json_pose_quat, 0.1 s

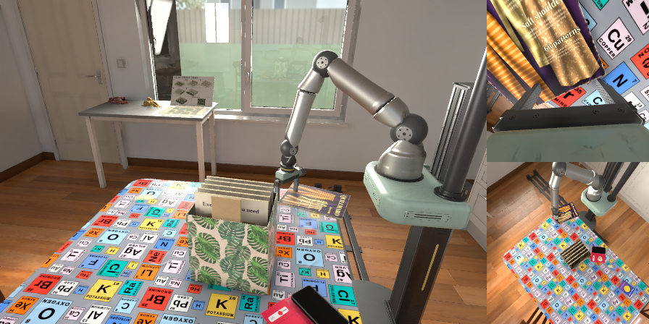R 434 -144 17, -1 -1 -100, 68 73 -2, 110. Base. Camera 462 1044 691, 13 -90 -40, -99 -15 0
{"arm": {"position": [0.434, -0.144, 0.017], "rotation": [0.004, -0.364, -0.931, 0.009], "gripper": 0.110}, "base": [0.000, 0.000, 0.000]}

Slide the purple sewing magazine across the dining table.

{"arm": {"position": [0.434, -0.144, 0.025], "rotation": [0.001, -0.361, -0.933, 0.002]}}
